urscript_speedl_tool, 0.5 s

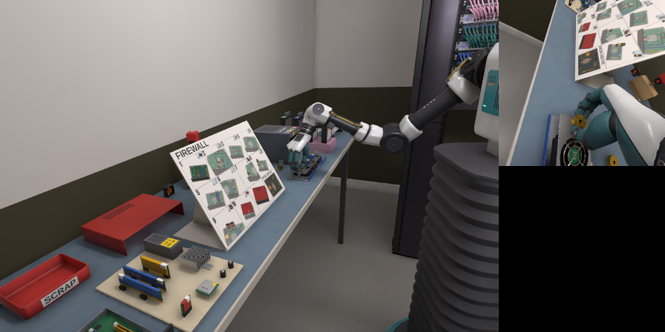R 180 427 1127, 1 100 2, -78 1 -63, 18, tips 17 31 124, 23 63 125, 6 65 124, -10 43 56, -22 42 51. Base. Camera 479, -2 34 94, 100 6 0

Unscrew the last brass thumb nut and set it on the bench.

speedl(in_tool([-0.002, 0.001, 0.000, 0.00, 0.00, -1.04]), a=5)
rq_move(202)
set_thumb([0.001, -0.045, 0.014])
set_index([0.004, 0.023, 0.006])
set_middle([0.000, 0.021, 0.007])
set_ring([0.000, 0.000, 0.000])
set_little([0.000, 0.000, 0.000])
set_base([0.000, 0.000, 0.000])
